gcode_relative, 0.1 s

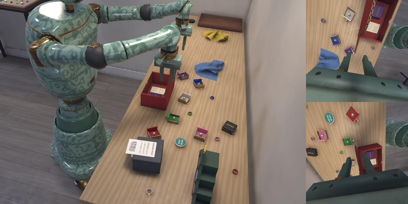R 610 -144 224, 1 4 -100, -100 -1 -1, 34. L 608 161 231, 1 -8 -100, -100 -2 -1, 35. Base. Camera 765 -1054 854, -17 75 -64, 96 26 4

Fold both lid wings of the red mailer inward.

T1 G91 G1 X0.2 Y0.4 Z-11.5
T2 G91 G1 X-0.3 Y-0.2 Z-11.8
